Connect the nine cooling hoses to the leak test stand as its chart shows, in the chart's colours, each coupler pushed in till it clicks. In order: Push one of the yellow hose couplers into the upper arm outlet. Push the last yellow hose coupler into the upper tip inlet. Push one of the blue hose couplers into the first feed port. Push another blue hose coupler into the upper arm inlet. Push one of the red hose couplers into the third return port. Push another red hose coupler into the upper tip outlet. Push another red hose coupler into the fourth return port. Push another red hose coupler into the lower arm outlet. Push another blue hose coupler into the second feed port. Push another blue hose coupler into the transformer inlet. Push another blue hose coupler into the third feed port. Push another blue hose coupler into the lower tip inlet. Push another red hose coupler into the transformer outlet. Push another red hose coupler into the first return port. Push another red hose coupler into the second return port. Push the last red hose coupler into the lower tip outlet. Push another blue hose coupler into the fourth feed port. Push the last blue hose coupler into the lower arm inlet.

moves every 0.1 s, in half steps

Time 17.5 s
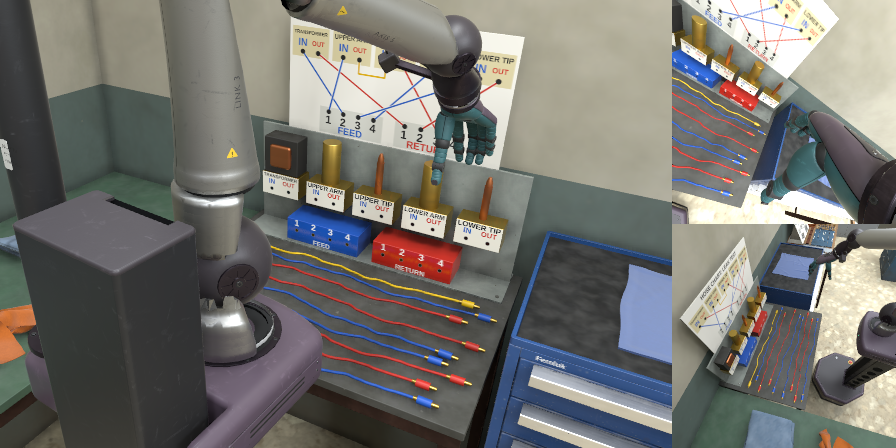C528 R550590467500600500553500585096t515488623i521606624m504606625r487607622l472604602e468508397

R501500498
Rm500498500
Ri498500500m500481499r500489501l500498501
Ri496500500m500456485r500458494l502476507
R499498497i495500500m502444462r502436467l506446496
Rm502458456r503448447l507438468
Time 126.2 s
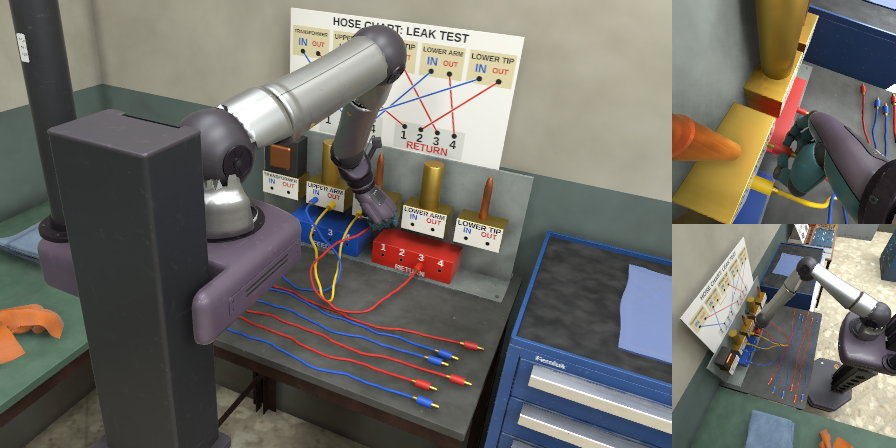C528 R533673571491588547585531457002t518534606i518558608m506545563r490543556l478541551e519554498

R503498503t503520487i505480486
R507498509503502497500t503523485i505478484
R509496514508506497500
R510496517510508495500
R507496516511510494500
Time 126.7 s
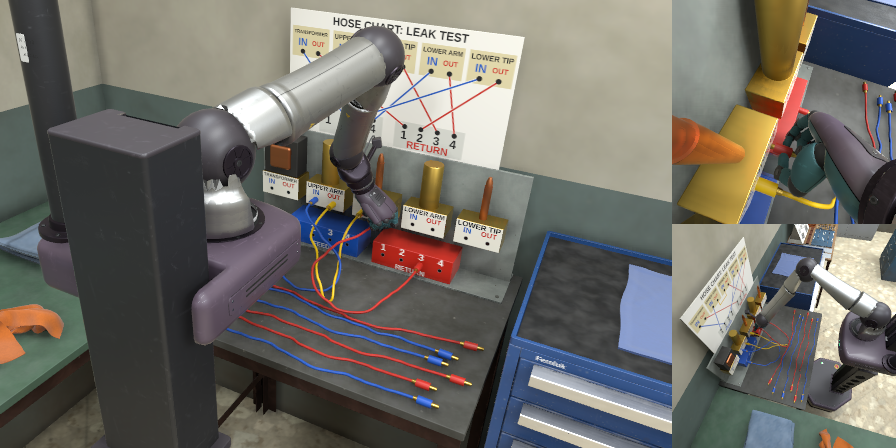C528 R534673573494587549584531456002t517535606i518559608m506545563r490543556l478541551e518555499

R509494516511510494500
R508494518510510495500
R508494518504508500500
R509492516499506502500
R509492516494502504500
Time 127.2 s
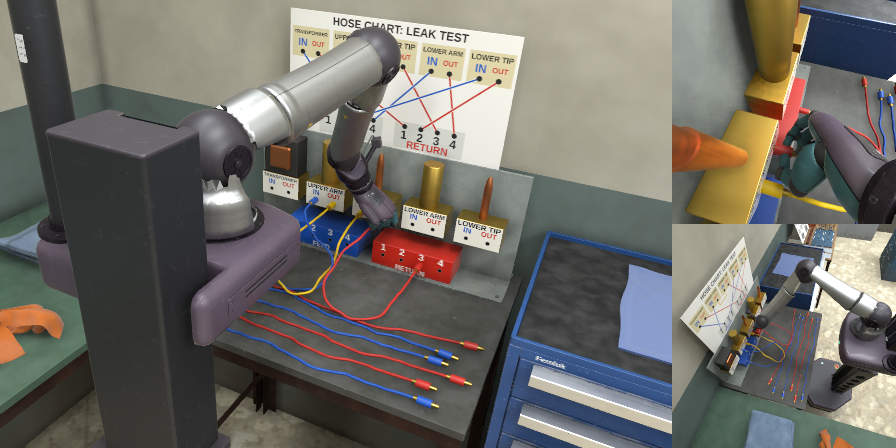C528 R534672574498585553582531452002t515535606i518559608m506545563r490543556l478541551e517555500

R507494514492500503500
R506494511492498503500
R507494514492496503500
R509496514491496505500
R509496514493496506500
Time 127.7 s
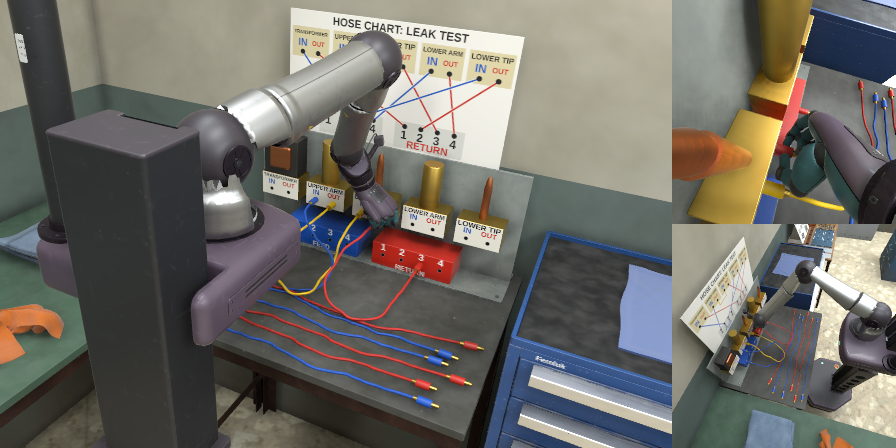C528 R534673574495588547581531451002t515535605i518559608m506545563r490543556l478541551e518557500

hold
hold
hold
hold
hold
R502498501t503512494i503487493
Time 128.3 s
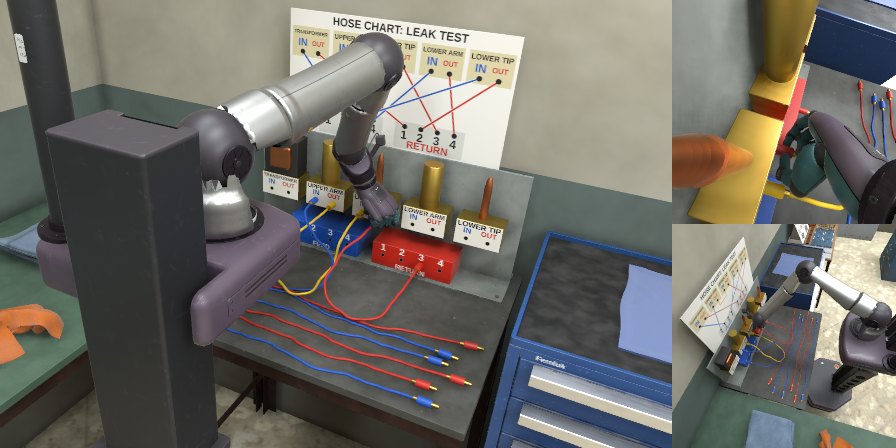C528 R534673574493588546581532451002t515535605i518559608m506545563r490543556l478541551e518558500

R502496501501496498500t501500500i500499500
R501496498t500498500i499502500
R500496496501494498500t500495500i497503499
R497498492t500491501i498508499m500499503r500499502l500499501
R495494490500496500500t502490502i498509499m500499506r501496504l501498505
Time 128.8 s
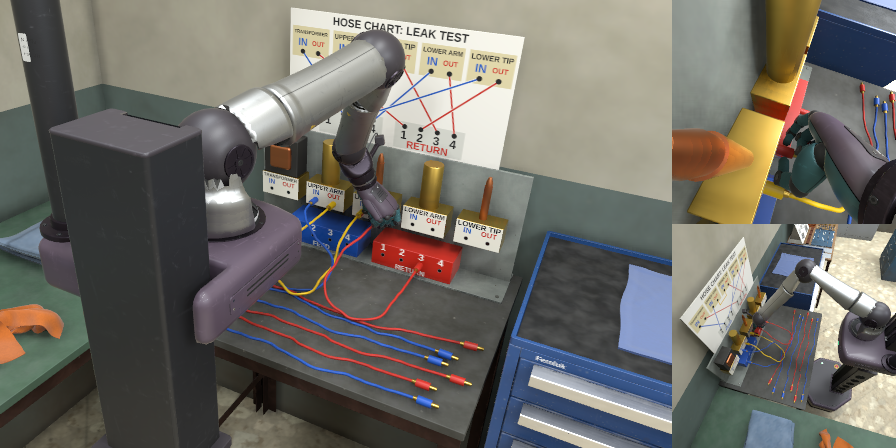C528 R535672574493588546583531453009t515530606i519563608m506544563r490543556l478541551e519556499

R493480480500494500500t502496501i498505500r500499505l500499504
R492462467497490497500i499501500m500500506r500499503l501498504
R495446442492480493500t501502499m500500506r500500506l500499504
R503438422485468488500l501499504
R519448409480456486500m500500503l500501503
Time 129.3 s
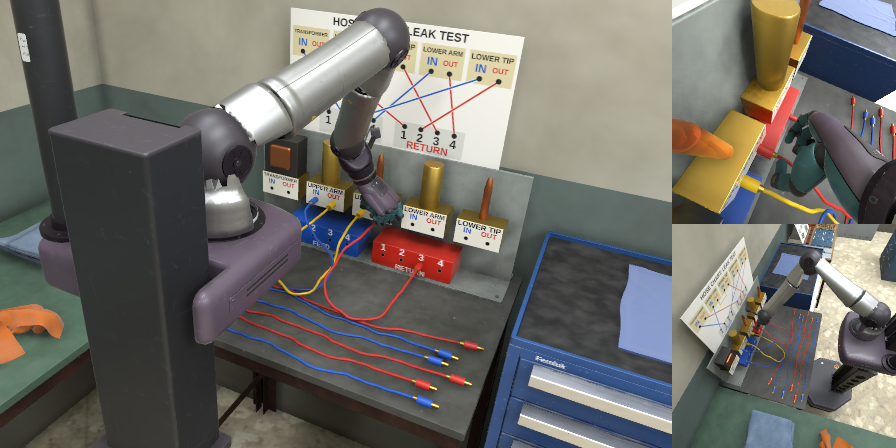C528 R533666567492590543588527460015t517526606i517568608m506543573r490540564l478539558e519547495

R536464404475448482500r500500502l501500502
R547484407474444479500l500500501
R554496412472444478500
R556502412472444478500
R558504413472442478500
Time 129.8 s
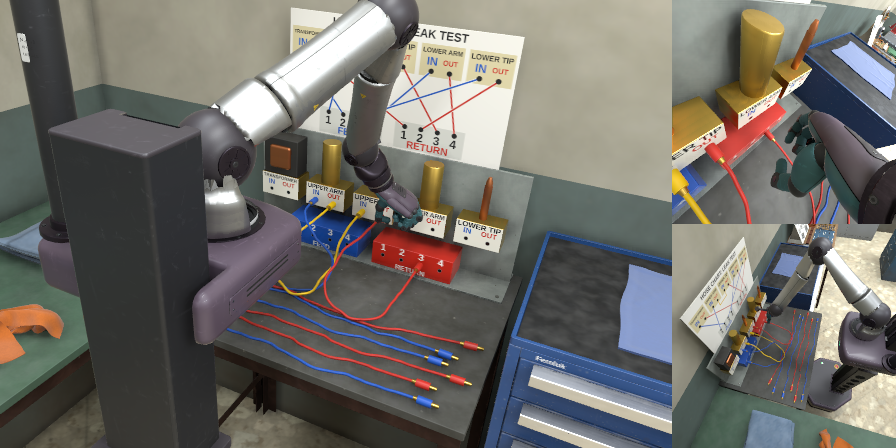C528 R542662549492597524599510491015t517526606i517568608m506543574r490540566l478539560e520537487

R556504412474442479500
R556504412474442479500
R555506414474442479500
R555506414472442478500e519490462
R555506414472442478500
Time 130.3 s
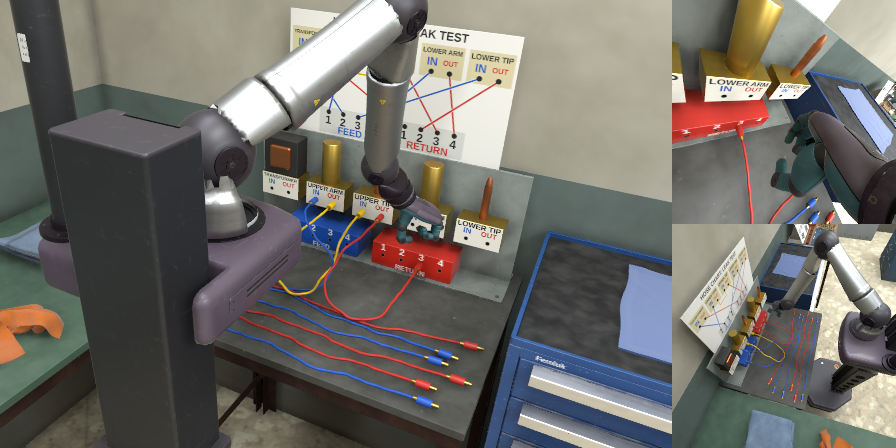C528 R553663532501600504596498529015t517526606i517568608m506543574r490540566l478539560e523533481

R554506412472442478500
R554506412474442479500
R554506412474442479500
R552508411474442479500
R554508412475442477500
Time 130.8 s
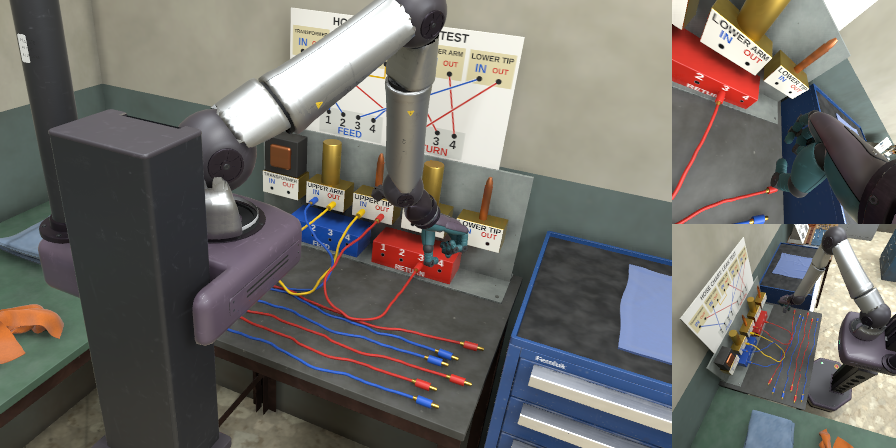C528 R566665513518598488574494567015t517526606i517568608m506543574r490540566l478539560e528532471

R552508411474442479500
R552508411474442479500
R552512411472442478500e537516422
R552524413474444479500
R547556420476448480500
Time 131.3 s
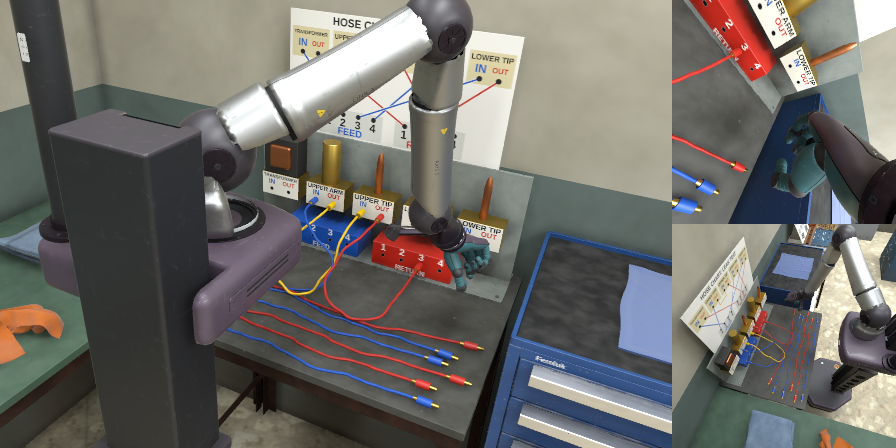C528 R577667496538591481543501590015t517526606i517568608m506543574r490540566l478539560e535534457

R541588430481456484500
R525608452487470489500
R513610473
R503592488497492497500
R500568494
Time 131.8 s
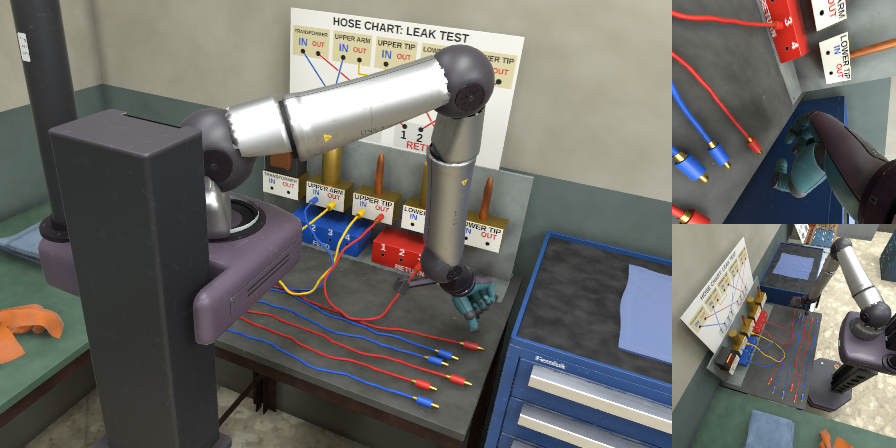C528 R581686488546587482527506596015t517526606i517568608m506543574r490540566l478539560e543552450

R497540497
R496520499
Re503510493
hold
hold
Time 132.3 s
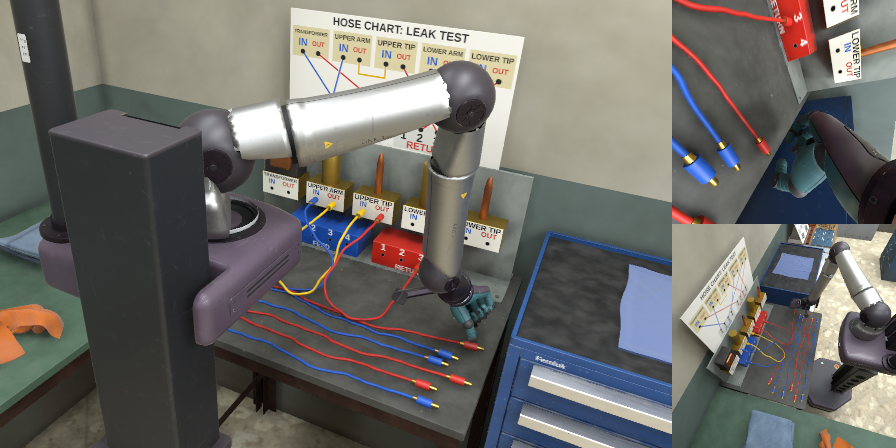C528 R581690488547587482527506596015t517526606i517568608m506543574r490540566l478539560e545557450

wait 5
R496498499
hold
hold
hold
R497506503498502493500
R496512505495504485500
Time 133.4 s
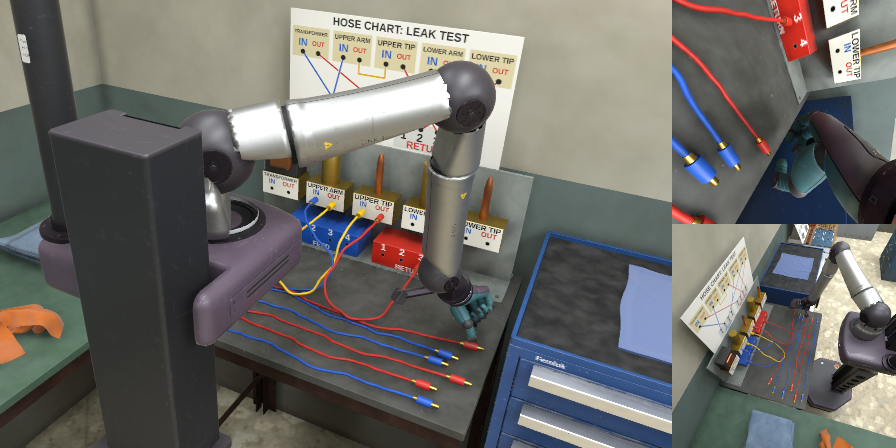C528 R581690488547586482527506596015t517526606i517568608m506543574r490540566l478539560e545557450

R492524510491506475500
R493532512488508465500
R492540510485508462500
R493544508487508463500
R493542506488508470500
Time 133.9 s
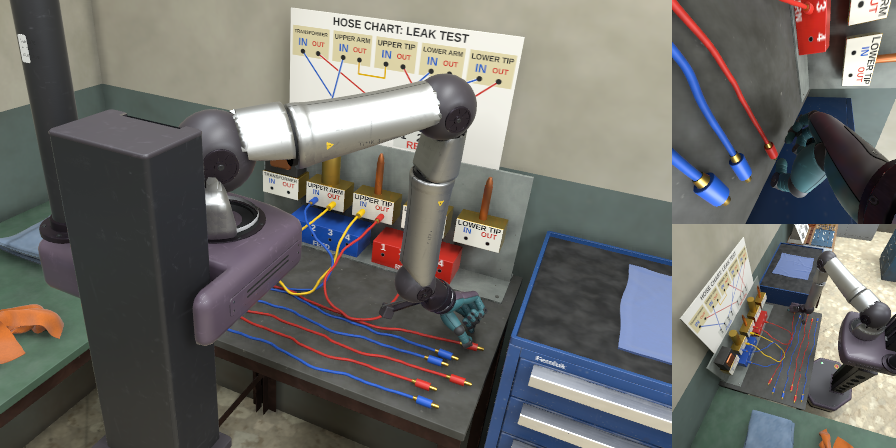C528 R581696490562574473533507594015t517526606i517568608m506543574r490540566l478539560e542566466

R494538504491506479500
R495526502494504487500
hold
hold
hold
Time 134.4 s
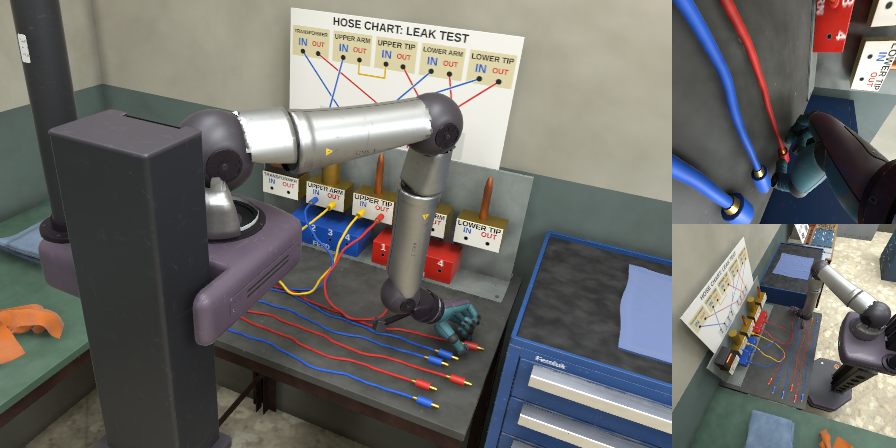C528 R581701491568567469536507593015t517526606i517568608m506543574r490540566l478539560e540574472

hold
R498502499508498497500t501505500i501495500
R499502497515498495500
Ri501495500
R499500497t500502500i500495500
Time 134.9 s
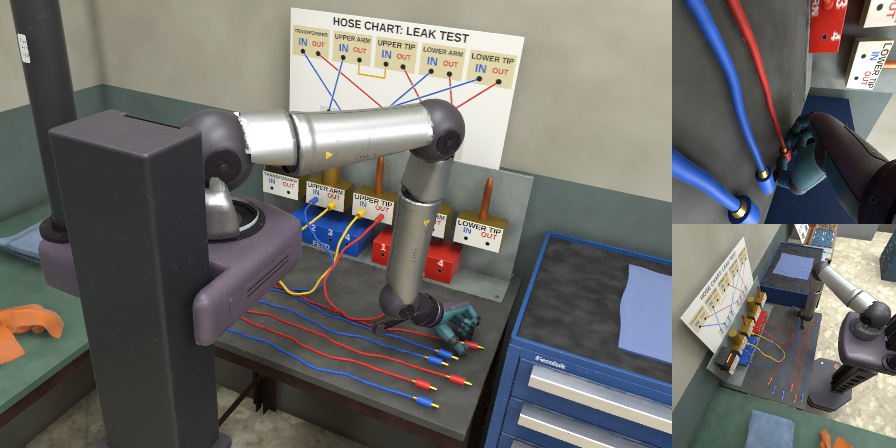C528 R581701491569567473536501593008t518531606i518563608m506543574r490540566l478539560e541576471

Ri500495500
Rt500501500i501495500
Ri500497500
Rt500505497i501494496m500500499r500500499l501501499
Rt501513493i502488492m500500497r500500497l501500497
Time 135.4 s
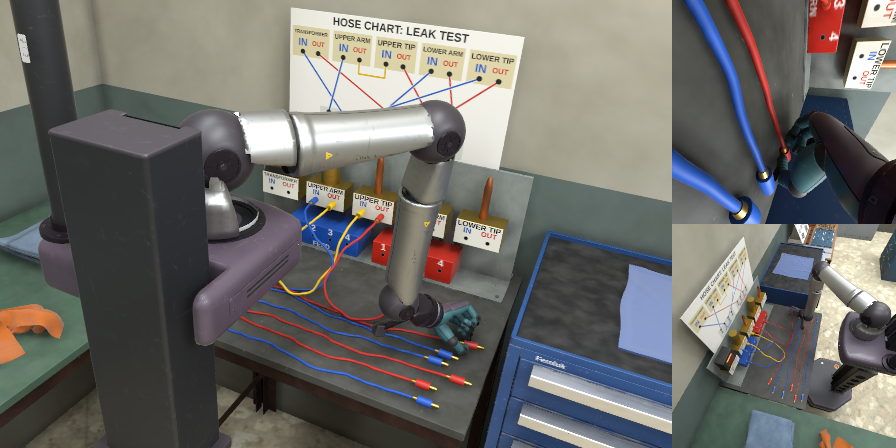C528 R581702491569567473536500593004t518532606i518559608m506543573r490540566l479539559e541577470

Rt502515492i503486491l501500497
Rt501510495i502489494m500500497r500500497l501500497
Rt501506497i502492496m500500497r500500497l501500497
Rm500500497
Rt501507497i502491495m500500497r500500497l500500498
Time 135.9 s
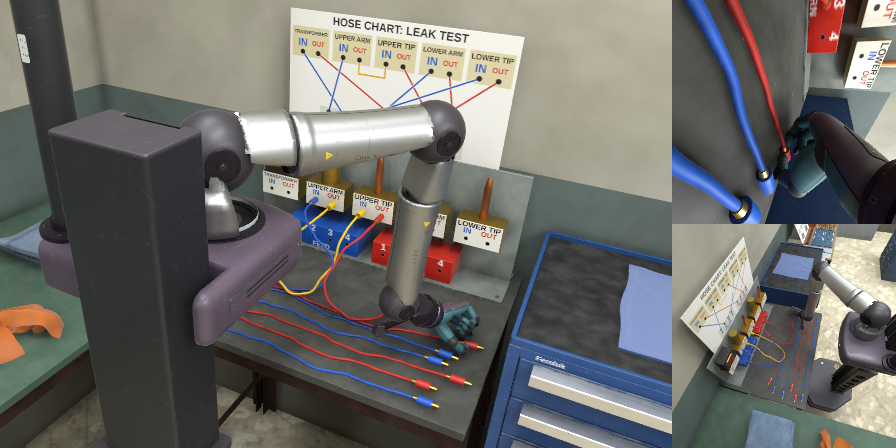C528 R581701491569567473536500593004t518533606i519560608m506544568r490540561l480539555e541577470

Rt501510495i502489493m500500497r500500497l500500498
Rt501511494i502487492m500500497
Rt501513493i502485491m500500497r500501498l500501498
Rt501515491i502484489m500500497
Rt501516491i502483489m500501498r499501498
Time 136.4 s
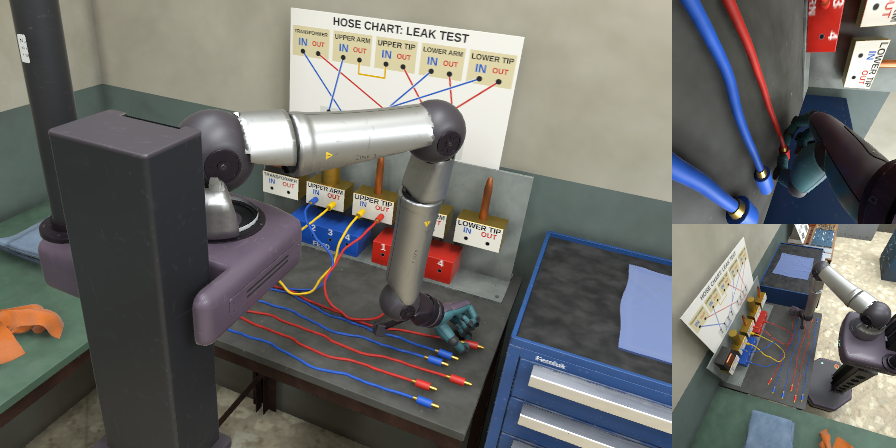C528 R581701491570567474536500593003t518534605i521559608m506544564r491541558l479540552e541576470

Rt502518491i501481488r499501499l500501499
Rm500501499
hold
Rt502518490r500501499l500501499
R498498499
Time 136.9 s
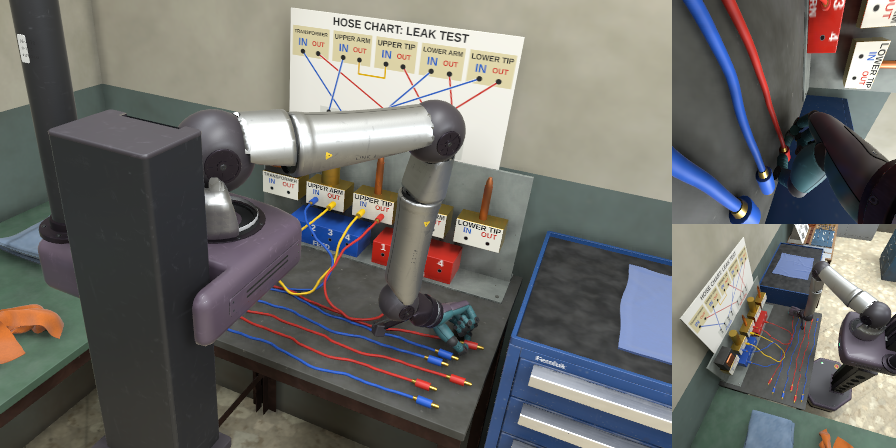C528 R581701491569567474536500593004t518533606i519559608m506545563r490542556l478541551e541577470

R491480501500496500500
R481456505500490500500e500458494
R468422511500484500500t502514492i503484490r500501499e498424495
R457398517499478502500t502510495i502488493m500501499e491398496
R451388526499470502500t501508496i502490494e484386496
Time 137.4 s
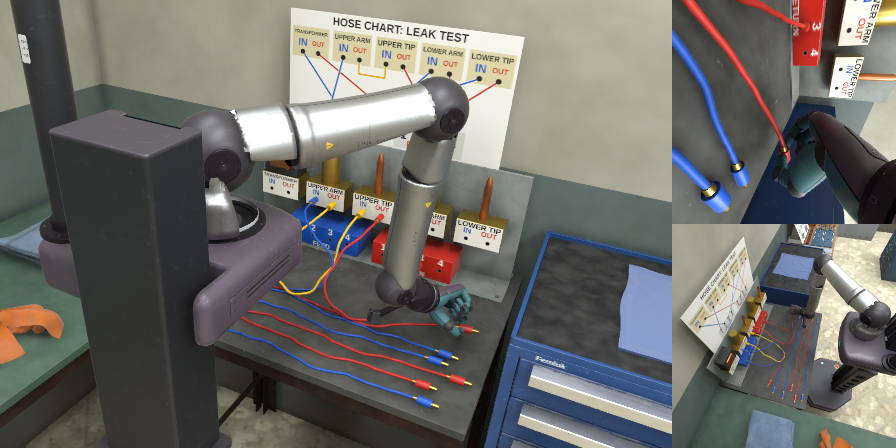C528 R576690493571567480527500596004t519533606i519559609m506545562r490543555l478542550e541567470

R452396535499462504500t500509496i502489494e481390495
R459416540499456504500t501511494i502487492m500500501e483410489
R467438545498452506500t501513493i503486491
R475460546498450506500t501515492i502484490
R482474547498448506500t502517491i502482488
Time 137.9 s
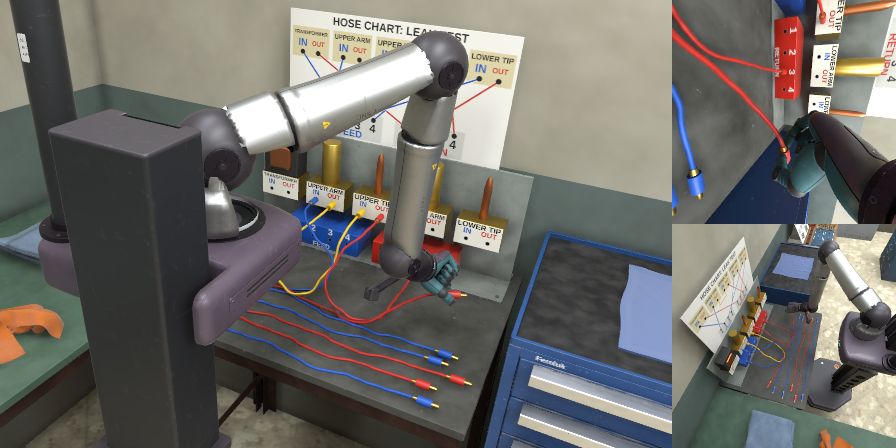C528 R569676502572569500498502600005t519533606i518559609m506546563r490543555l478542550e538550468

R486484546498448506500t501519489i504481487
R490490548498448506500
R492496548498448506500
R492498548498448506500
R494498547498448506500
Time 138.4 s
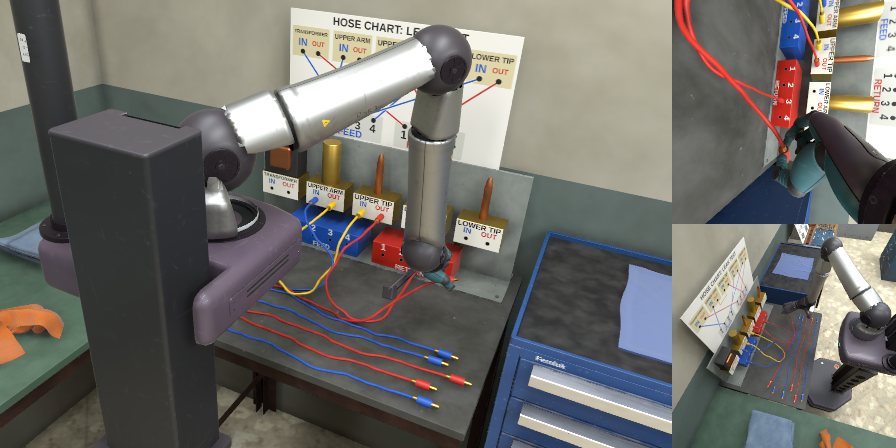C528 R567675513566572523464503593004t518533606i519559609m506546563r490543555l478542550e538548465

R494498547498448506500
R494498547499448504500
R494498547499448504500
R494500549498448506500
R495502550498448506500
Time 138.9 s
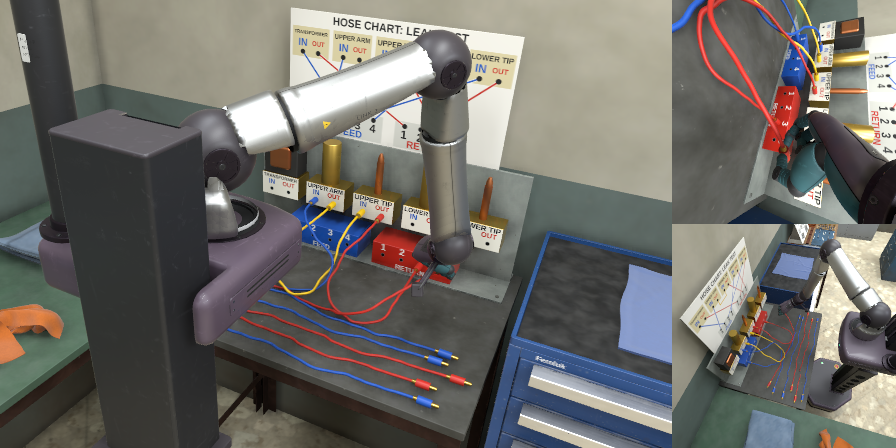C528 R567675523554573542437502578004t518533606i519559609m506546563r490543555l478542550e538550466

R495506552498448506500t501517490i503482488e493532540
R496514554498448506500t501512494i502486492m500500499e494544543
R500530560496448505500t500508496i501490494
R503548563496452505500
R506568561497462503500
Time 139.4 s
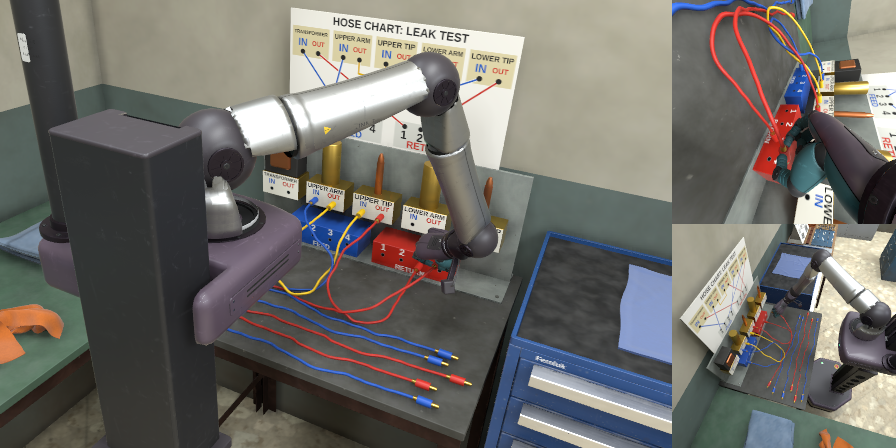C528 R566680536532576556413500549005t518533607i518559609m506546562r490543555l478542550e537559475

R507580552499476502500
R507574537
R506558524
R505540515500498500500
R503526510
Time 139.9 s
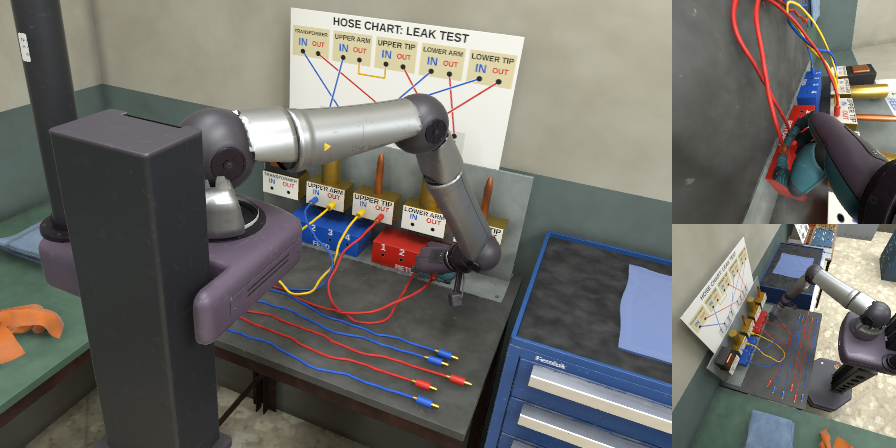C528 R567692542527577558409500542004t518533606i518559609m506546562r490543555l478542550e536577480

R502516505
R499508502
hold
hold
hold
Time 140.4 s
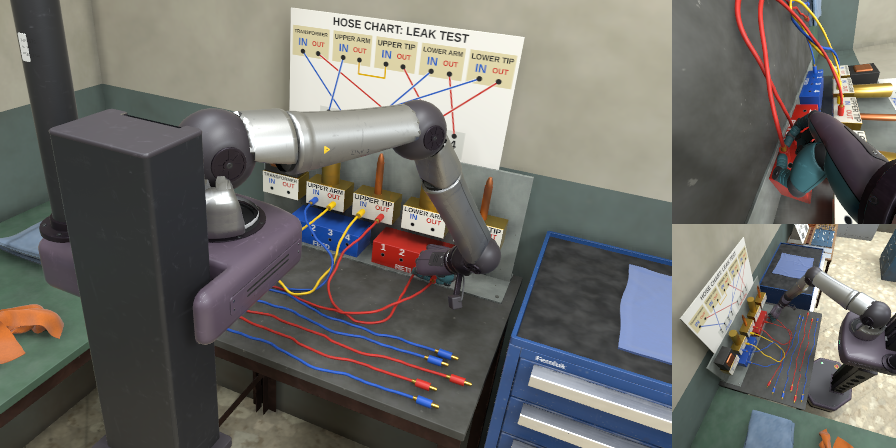C528 R568694543527577558409500542004t518533606i518559609m506546562r490543555l478542550e536580481

hold
hold
hold
R502498501510498495500
R503498503519494490500
R504498506519494490500
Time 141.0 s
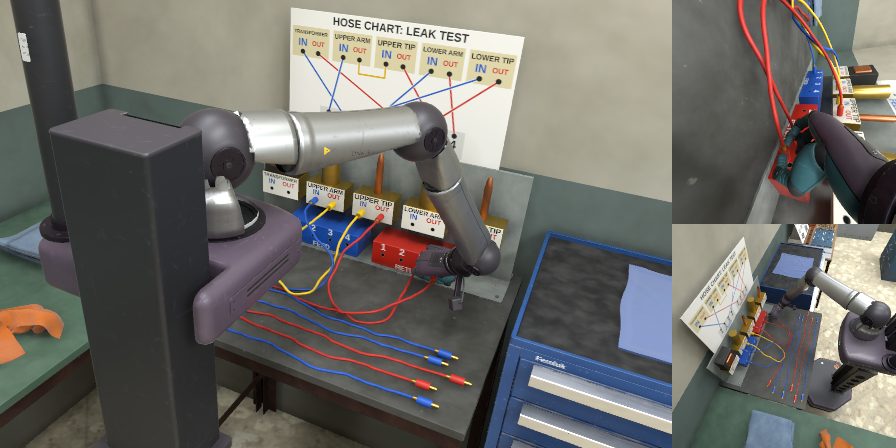C528 R568694543528574561409500541004t518533606i518559609m506546562r490543555l478542550e537581480

R503498508
R503498508
R503498508
R502498507
R502498507
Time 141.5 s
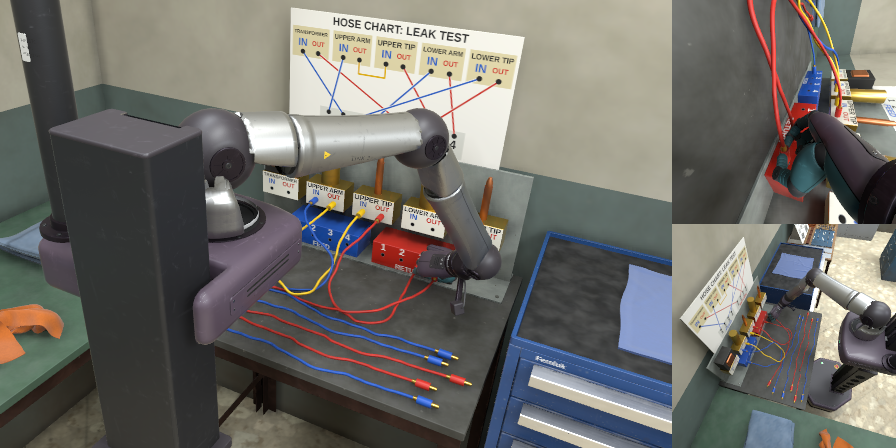C528 R569694545529570566408500539004t518533606i518559609m506546562r490543555l478542550e537583479

R502498507
R502498507
hold
Ri503489493m500500501
Rt500510495i503487492
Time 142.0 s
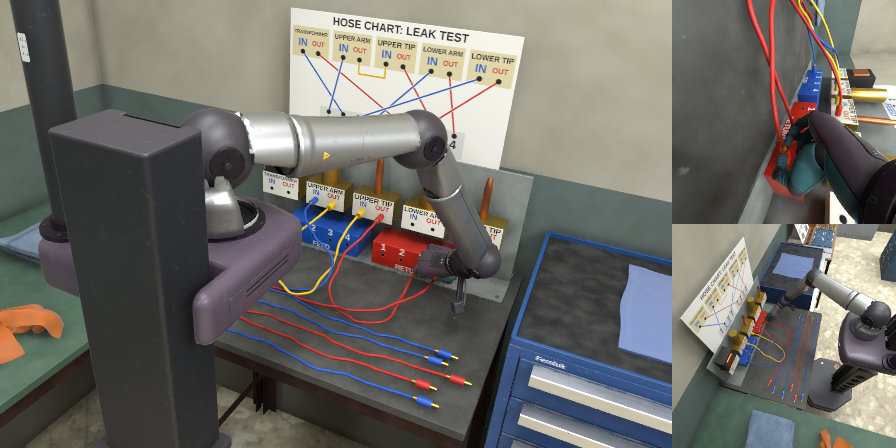C528 R569694546528570566408500539004t519533606i518559608m506546562r490543555l478542550e537584479

Rt500512494i503485490
Rt500514493i501484489
Rt501516492i501483488
Rt502518490i503481487
hold
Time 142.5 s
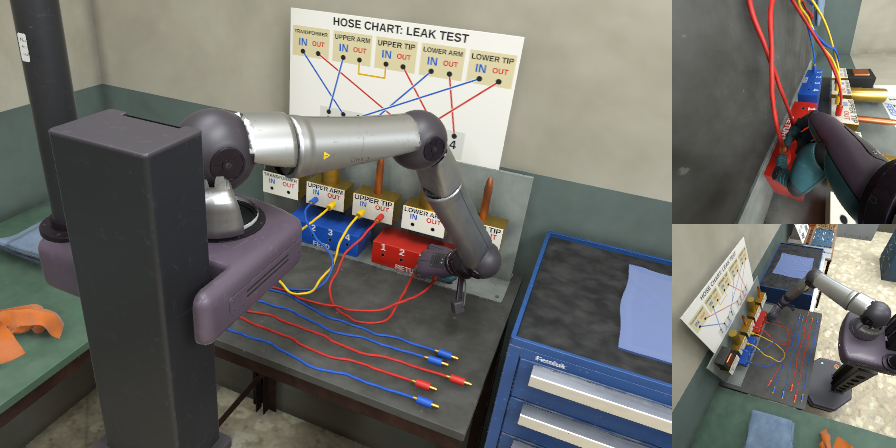C528 R569694546528570566408500539004t519533607i518558608m506546563r490543555l478542550e537584479

hold
Rt501520487i504481487
R504496506502498501500t502524484i505477484
R509496514502494501500t502526483i506476483
R512496520502492501500
R513496520501490498500
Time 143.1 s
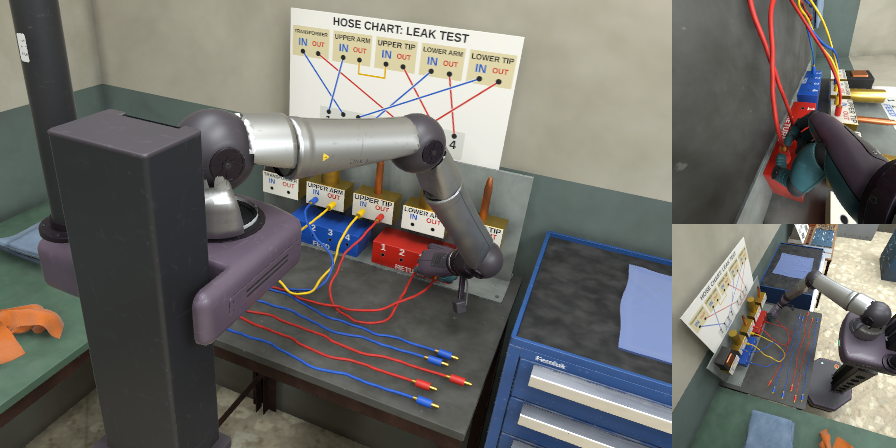C528 R570694547526570567407500537004t520533607i518559608m506546563r490543555l478542550e536586480

R510496517501490498500
R512494518501490498500
R512492518498490499500
R510492517496490500500
R508494518493494502500
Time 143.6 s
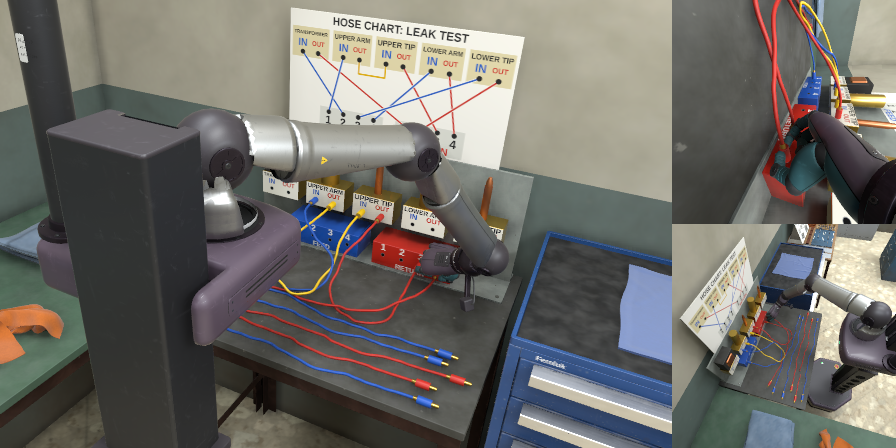C528 R570694548521571567405500530003t523535606i518559608m506546563r490543555l478542550e535590481

R508494518493496502500
R508494518493500502500
R510494519493500502500
R508494518491500501500
R507496520490500503500
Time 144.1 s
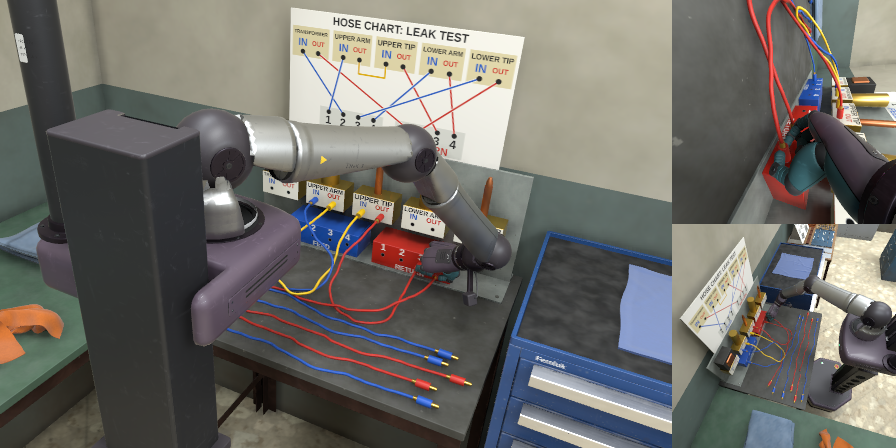C528 R570694549519574564404500529002t524535606i518559608m506546563r490543555l478542550e534591482

hold
R508496518
hold
hold
R508496518501502498500
hold
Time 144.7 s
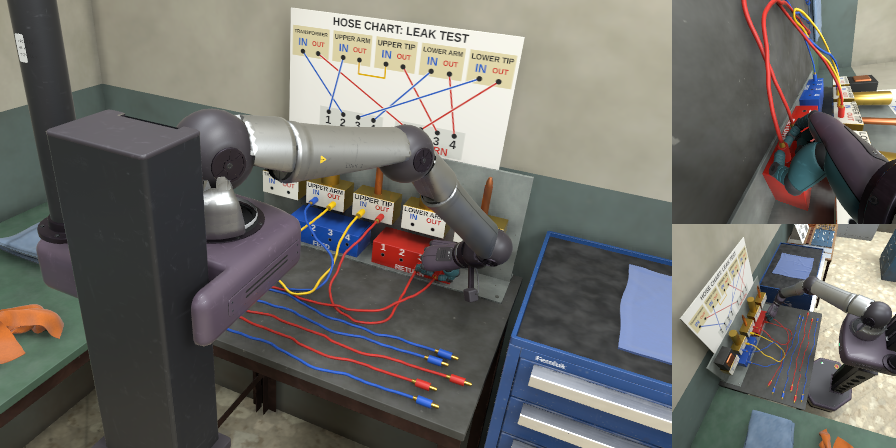C528 R570694549518577561404500528002t524535605i518559608m506546563r490543555l478542550e533592483

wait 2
R508494518
R510494517
R512492520497502501500
R512490520492502503500
R512490520495504502500
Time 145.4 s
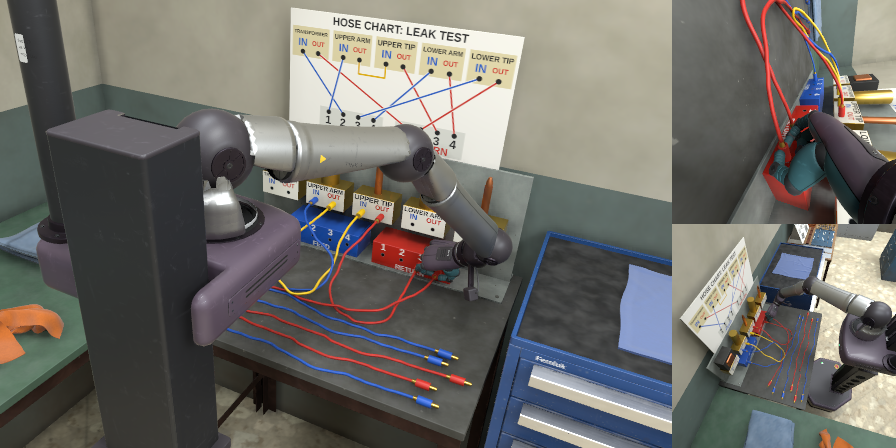C528 R570694549517578560404500529002t524536605i518559608m506546563r490543555l478542550e533592484

R509492521498506499500
R510494519506508496500
R510496519511506494500
R509498514511498494500
R511496515509492495500
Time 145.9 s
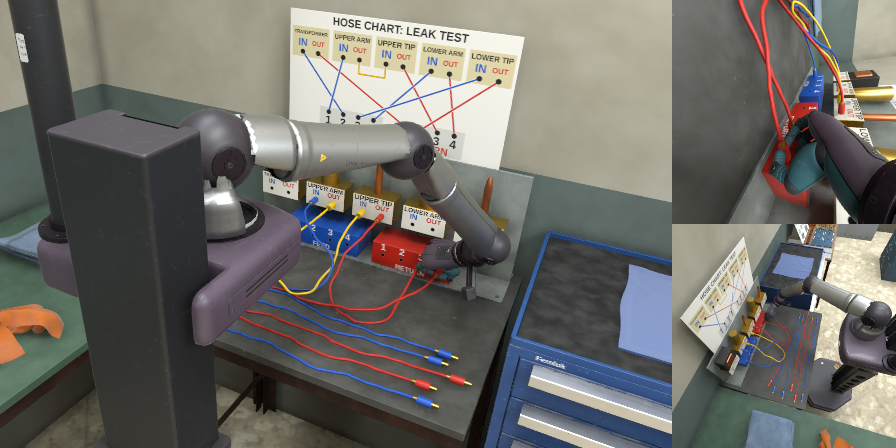C528 R571694550520577561405500531002t525536605i518559608m506546563r490543555l478542550e533591484

R513494516501490498500
R512492518495492502500
R512492520492498503500
R509492521497504501500
hold
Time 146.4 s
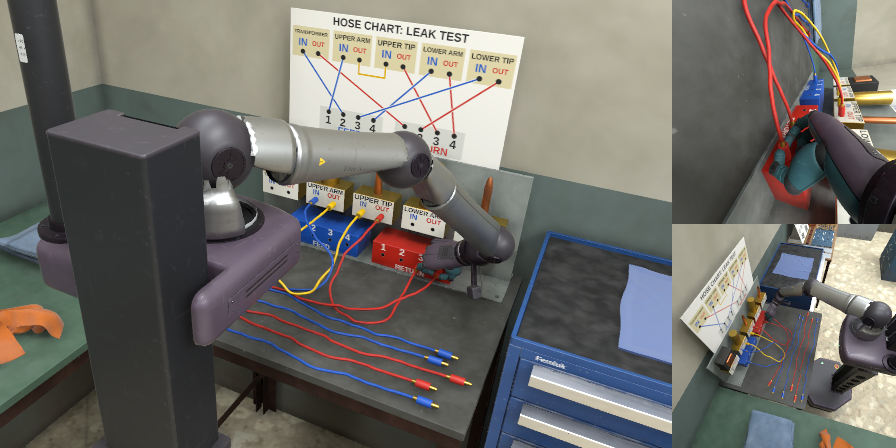C528 R571694550516578560404500526001t525536605i518559608m506546563r490543555l478542550e532594484

R510492519503506499500
hold
R510492519
hold
hold
R501496503t498514493i504483491
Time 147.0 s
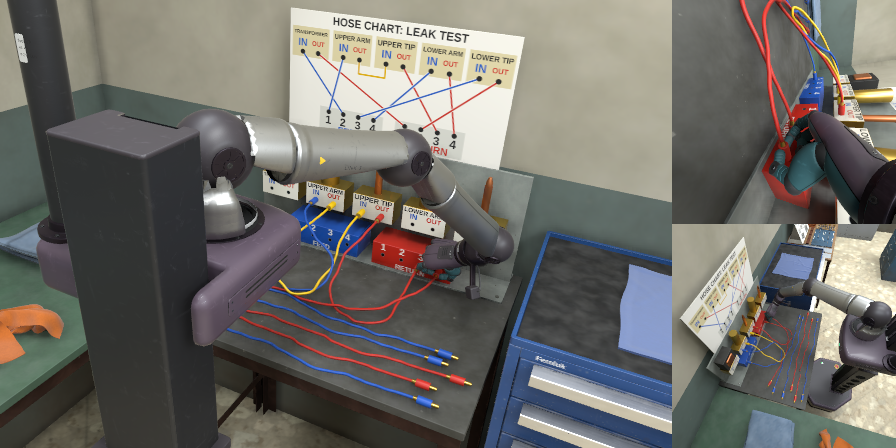C528 R571694550517578560404499528001t525536605i518559608m506546563r490543555l478542550e532594484

R500494504501504498500t500502499i501496499
R500494500501506498500t500498500i500501500
R497494497500508500500t500496500i500504500
R496496494500506500500t498493501i499508500m500499502r500499501l500499501
R493494491t496490502i499508499m500499505r500497503l500499503
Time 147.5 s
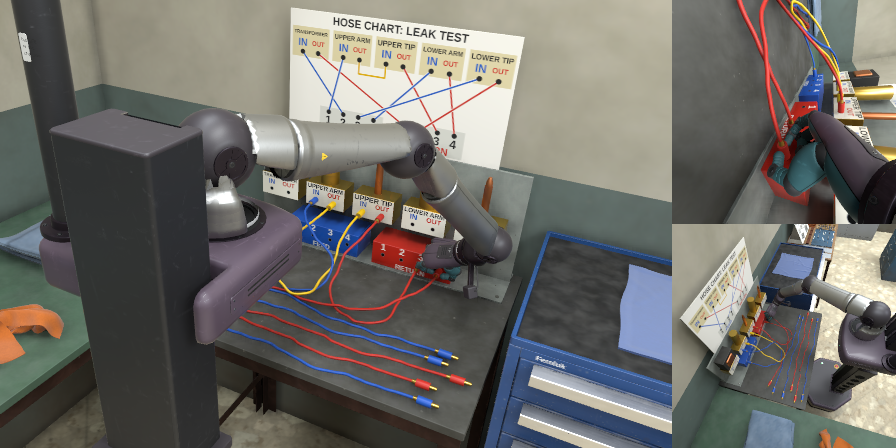C528 R571694550519578560405500531008t525532605i518563608m506545563r490543555l478542550e533590484

R494476489500504500500t494494501i499505499m500500506r500499505l501497504
R491452486499506502500t495498500m500500506r500499504l501498506
R487414478498508506500t496501500i500499500m500500505r500500507l501499503
R481382471497510507500m500499505r500499505l500500502
R470358467496514511500r500500504l500500502e493336491
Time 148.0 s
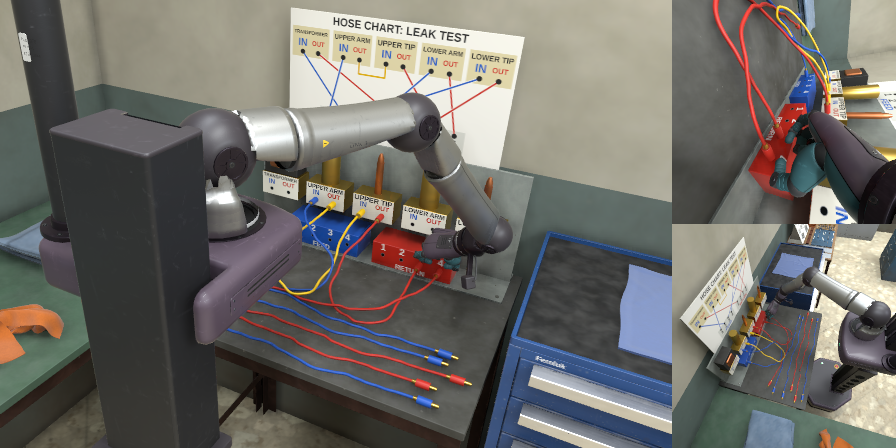C528 R570684547521579558406498535015t518526606i517568608m506544572r490540564l479539556e534575485

R455350467494520515500t499500500r500500502
R425372479490532524500
R398406492488540532500l501500502
R376446505486548535500
R368474513485550537500
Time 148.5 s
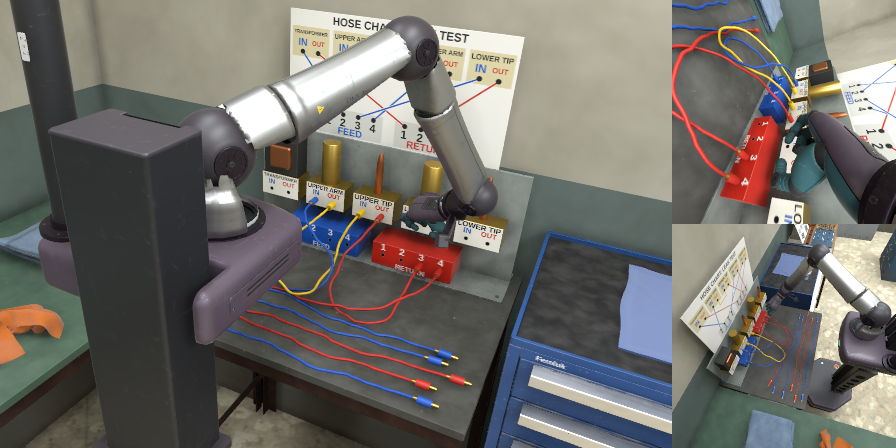C528 R556662543520585549417487554015t517526606i517568608m506544574r490540566l479539559e528546483

R365488515485552539500
R364496517485552539500
R364496517485552539500e470460505
R362498518485552539500
R364498517485552539500
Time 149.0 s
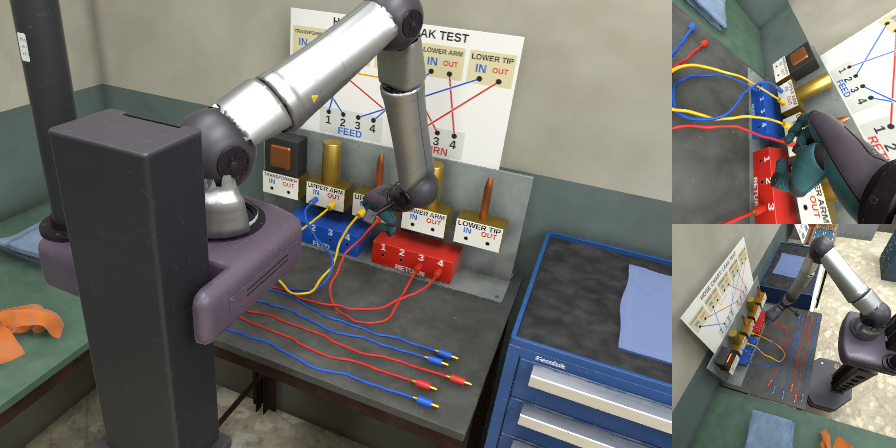C528 R533661547513592536443477579015t517526606i517568608m506544574r490540566l479539559e521536485

R364498517485552539500
R364500517485552539500
R367500516485552537500
R367500516485552537500
R367500516485554537500
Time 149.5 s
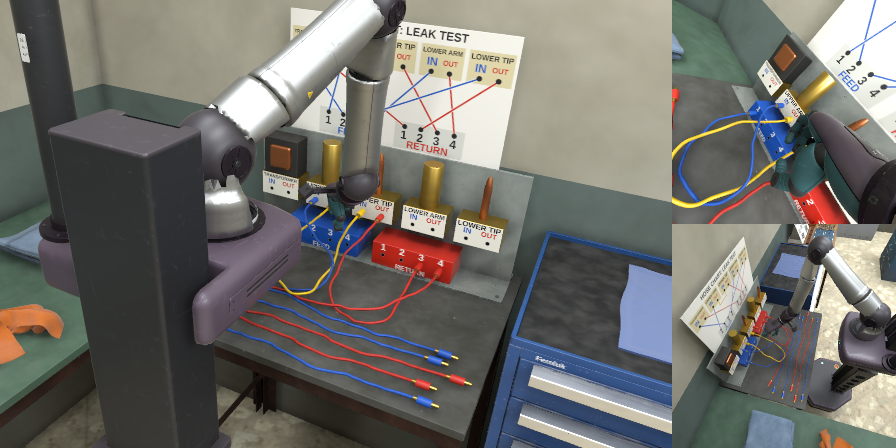C528 R504661551497597524484475596015t517526606i517568608m506544574r490540566l479539559e514533490

R367500516485554537500
R367500516485554539500
R369500515485554539500
R369500515485552539500
R369502515483552536500
